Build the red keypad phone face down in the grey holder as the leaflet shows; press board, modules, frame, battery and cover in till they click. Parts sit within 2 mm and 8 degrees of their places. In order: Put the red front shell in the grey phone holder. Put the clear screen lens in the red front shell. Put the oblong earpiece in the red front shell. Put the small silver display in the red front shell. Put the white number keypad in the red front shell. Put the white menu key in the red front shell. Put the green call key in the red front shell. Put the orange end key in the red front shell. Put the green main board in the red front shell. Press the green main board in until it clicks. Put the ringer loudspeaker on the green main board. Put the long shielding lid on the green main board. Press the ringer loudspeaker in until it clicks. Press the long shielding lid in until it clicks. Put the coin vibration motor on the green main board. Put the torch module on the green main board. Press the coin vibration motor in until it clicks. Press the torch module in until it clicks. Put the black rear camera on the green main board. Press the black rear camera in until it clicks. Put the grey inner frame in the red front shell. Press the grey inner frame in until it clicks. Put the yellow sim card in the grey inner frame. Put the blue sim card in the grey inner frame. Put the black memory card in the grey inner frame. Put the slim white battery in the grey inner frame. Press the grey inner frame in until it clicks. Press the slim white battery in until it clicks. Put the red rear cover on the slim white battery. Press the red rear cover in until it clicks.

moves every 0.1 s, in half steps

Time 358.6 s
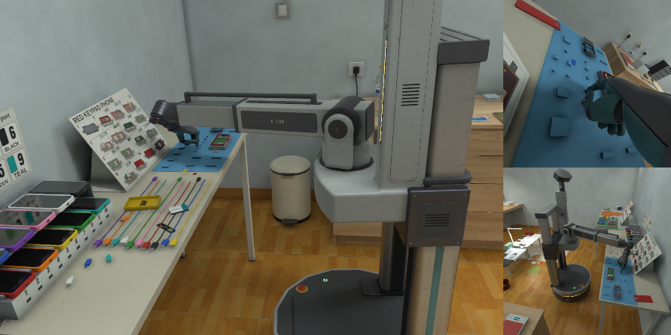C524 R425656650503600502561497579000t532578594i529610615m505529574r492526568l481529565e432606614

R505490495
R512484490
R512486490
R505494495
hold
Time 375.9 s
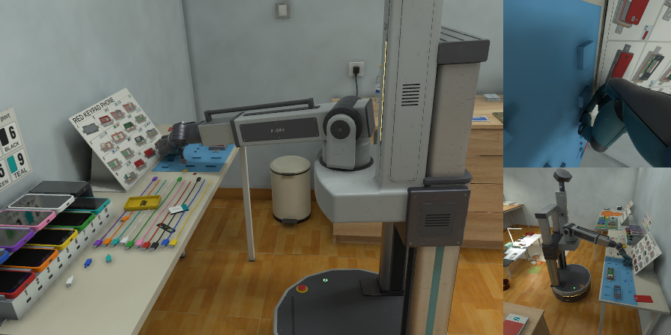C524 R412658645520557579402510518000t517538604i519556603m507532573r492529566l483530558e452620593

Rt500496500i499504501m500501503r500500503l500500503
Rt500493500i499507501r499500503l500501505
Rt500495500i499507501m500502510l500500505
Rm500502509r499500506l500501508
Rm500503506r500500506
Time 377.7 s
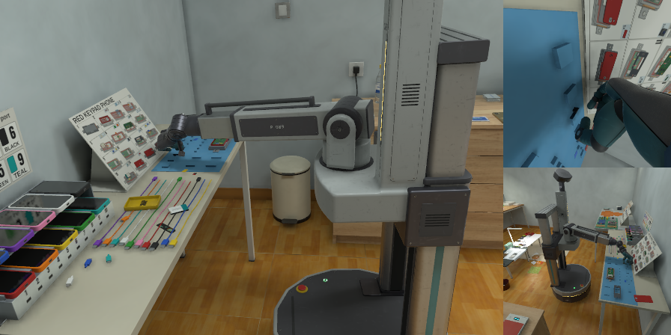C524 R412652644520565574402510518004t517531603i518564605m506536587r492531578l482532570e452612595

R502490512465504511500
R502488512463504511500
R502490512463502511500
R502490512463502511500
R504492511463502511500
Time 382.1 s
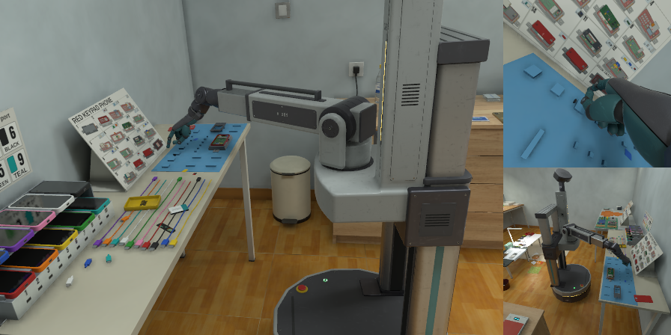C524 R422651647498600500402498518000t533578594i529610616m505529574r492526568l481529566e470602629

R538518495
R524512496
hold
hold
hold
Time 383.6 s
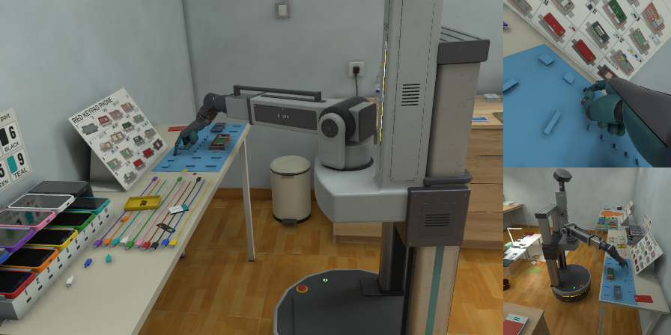C524 R428656645497600501402497518000t533578595i529610616m505529574r492526568l481528565e476606627

R497500494
R497498494
R499498494
R499500494
R497500494
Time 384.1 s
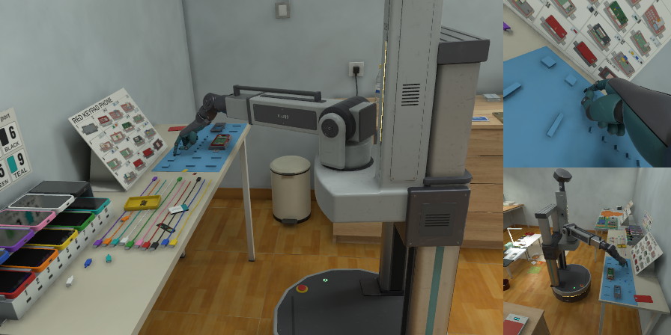C524 R427656644497600501402497518000t533578595i529610616m505529574r492526568l481528565e475606626

R497498496
R498492500
R499486504
R501480508
R502478510
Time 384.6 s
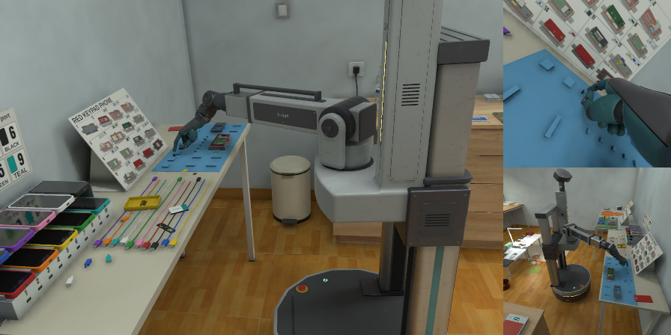C524 R427653644497600501402497518000t533578595i529610616m505529574r492526568l481528565e475603626

R500484508
hold
hold
hold
R500514498
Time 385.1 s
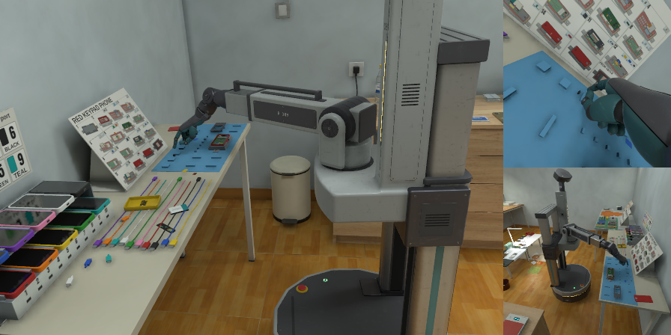C524 R428651645497600501402497518000t533578594i529610616m505529574r492526568l481528565e475602627

R498526498
R498524500
R498514500
R500510498
R500508498
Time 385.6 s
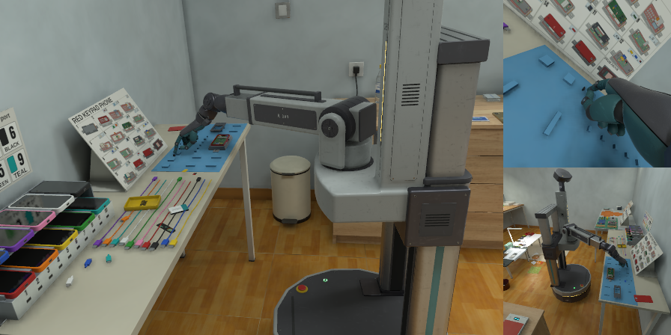C524 R428656645497600501402497518000t533578594i529610616m505529574r492526568l481528565e475606627

R498506498
R498502500
hold
hold
R497500496
R495498495
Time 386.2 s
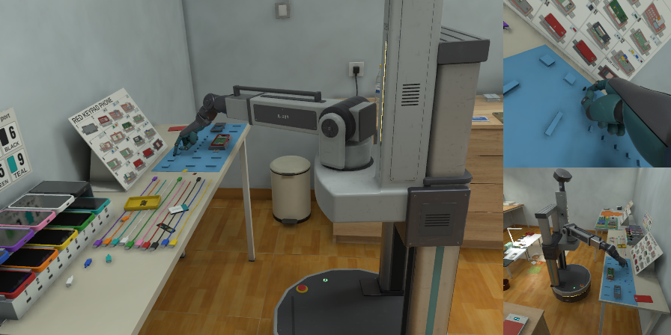C524 R427656645497600501402497518000t533578594i529610616m505529574r492526568l481528565e475606627

R495498493i501500500
R496498491
R496498491
R497498493
R499498492i499500500
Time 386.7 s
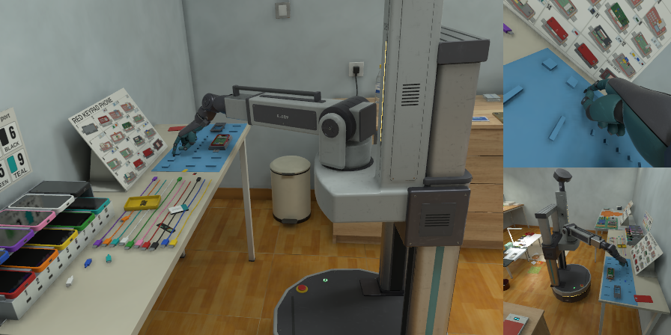C524 R427656643497600501402497518000t533578594i529610616m505529574r492526568l481528565e475606625

R498500490
R497500493
R497496494
R498490500
R501484508
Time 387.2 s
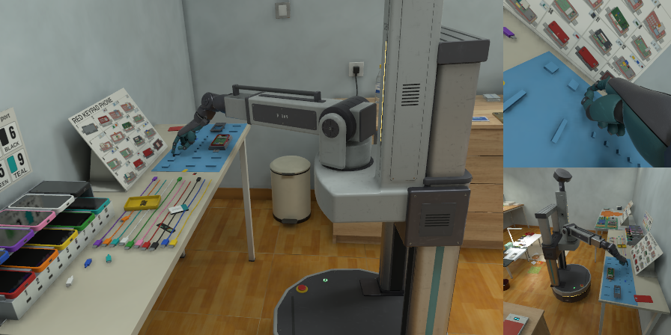C524 R426654641497600501402497518000t533578594i529610616m505529574r492526568l481528565e475605623

R503480516
R501478518
R500486510
hold
hold
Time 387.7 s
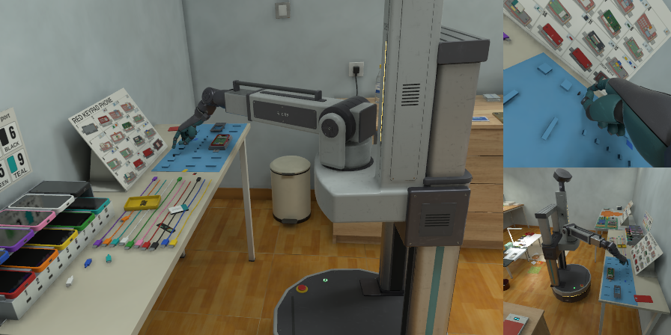C524 R427650644497600501402497518000t532578594i528610616m505529574r492526568l481528565e475601626

R498516500500498502500
R500528500
R500526500500500500500
R500518500
R498512498
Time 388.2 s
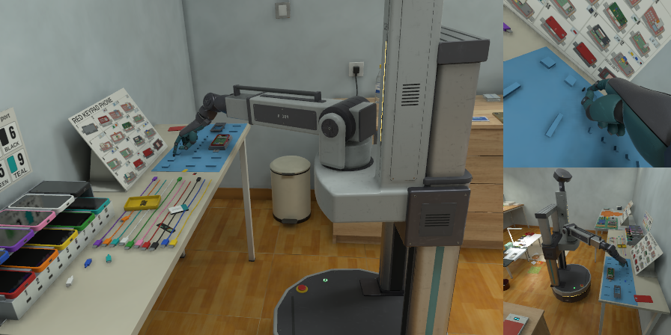C524 R427656644496600501402496517000t533578594i528610616m505529574r492526568l481528565e476606626

R498508498
hold
R500502498
R499500496
R497496494
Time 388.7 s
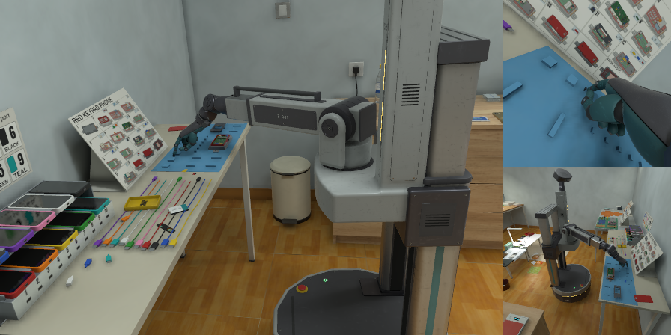C524 R427656643496600501402496517000t532578594i528610616m505529574r492526568l481528565e476607626

R497496493
R497498493
R496500491
R496500491
R499498492
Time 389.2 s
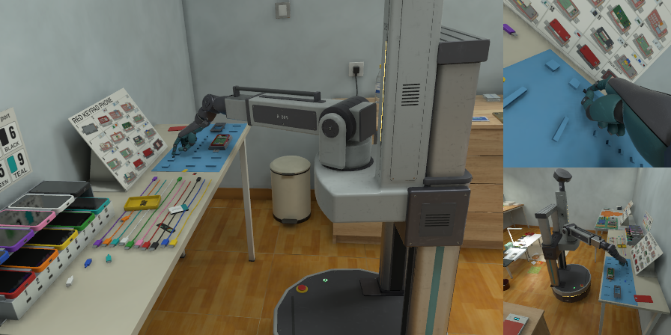C524 R427656641496600501402496517000t533578594i528610616m505529574r492526568l481528565e475606624

R499496494
R498490500
R499482506
R502478512
R503478514
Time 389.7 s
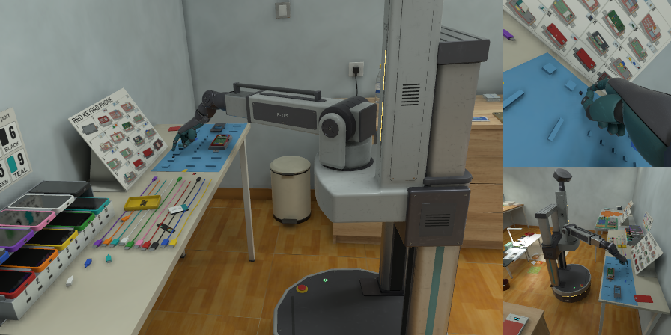C524 R427652642496600501402496517000t533578594i528610616m505529574r492526568l481528565e475603624

R500484508
hold
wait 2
Rt500498502
Rt499483515i496498501m500501502r500500501
Rt494458526i492496502m501503506r500501503l501501501
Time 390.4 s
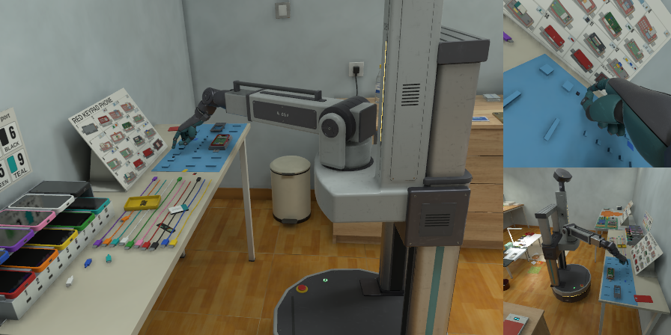C524 R427650643496600501402496517000t532575598i528610616m505529574r492526568l481528565e475601625

Rt489436527i490494503m501505509r500502505l501501502
Rt488437516i492495502m501504508r499504508l501503505
Rt487447503i494497501m500504507
hold
Rr500501502
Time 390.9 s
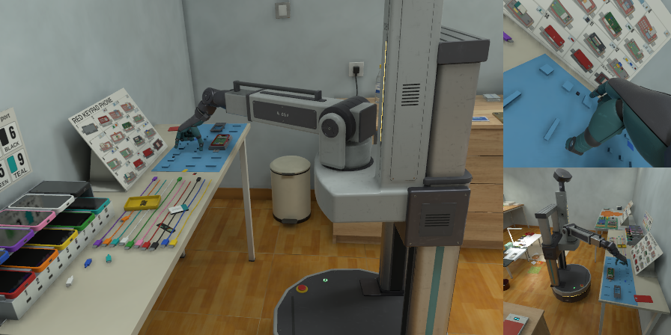C524 R427650643496600501402496517059t517495623i516604618m506535586r491530577l481531569e475601625

Rm500501501r500501501l501501501
R488494500t499502499i500497501r500501501l501501501
R472480503500500498500t500506500i500494502
R450478505499500496500t500510500i500491503
R426492506499498494500t500511500i500490503
